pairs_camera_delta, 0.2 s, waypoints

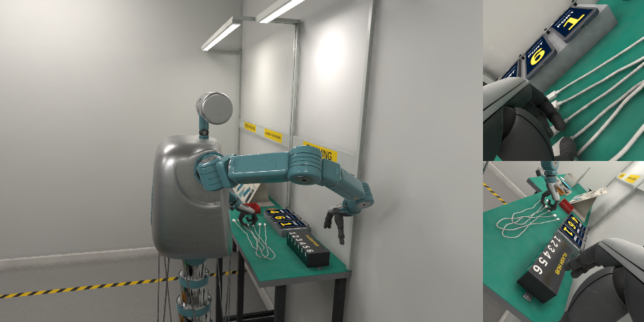R 342 266 1265, -5 95 30, -22 -30 93, 96, tips 15 -12 123, 21 106 124, 4 106 125. L 40 354 1857, 6 97 22, -96 11 -26, 4, tips 18 -33 106, 18 -61 107, 6 -43 74. Base. Camera 706, 2 -98 -19

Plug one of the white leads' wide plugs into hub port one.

R: position x=-1 y=+0 z=+0 | L: position x=+0 y=+8 z=+1 rotation rx=+0.0 ry=+0.0 rz=-0.1 thumb thumb_x=+0 thumb_y=+0 thumb_z=+0 index index_x=+0 index_y=+0 index_z=+0 middle middle_x=+0 middle_y=+0 middle_z=+1 | base forward=+0 left=+0 turn_left=+0.0
